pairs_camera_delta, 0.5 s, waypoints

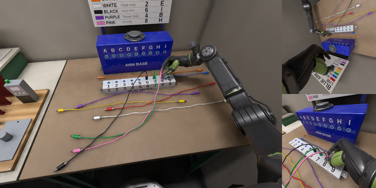R 116 -109 668, -64 69 35, -39 -68 62, 1, tips 15 35 124, 16 58 125, 7 45 63, -10 43 56, -22 42 51. L -247 -361 346, -12 -20 97, -80 -56 -22, 14, tips 15 -26 125, 15 -67 125, 6 -44 75, -10 -40 66, -21 -39 59. Base. Head -8 49. Camera 504, 0 -66 -75

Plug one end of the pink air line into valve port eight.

R: position x=+0 y=+16 z=+14 rotation rx=-0.1 ry=+0.1 rz=-0.1 grip=-1 thumb thumb_x=+3 thumb_y=+27 thumb_z=-11 index index_x=+5 index_y=-26 index_z=-12 middle middle_x=+0 middle_y=+0 middle_z=+0 ring ring_x=+0 ring_y=+0 ring_z=+0 little little_x=+0 little_y=+0 little_z=+0 | L: position x=+0 y=+0 z=+0 grip=+1 thumb thumb_x=+0 thumb_y=+1 thumb_z=-1 index index_x=+0 index_y=+0 index_z=+0 middle middle_x=+0 middle_y=+0 middle_z=+0 ring ring_x=+0 ring_y=+0 ring_z=+0 little little_x=+0 little_y=+0 little_z=+0 | base forward=+0 left=+0 turn_left=+0.0
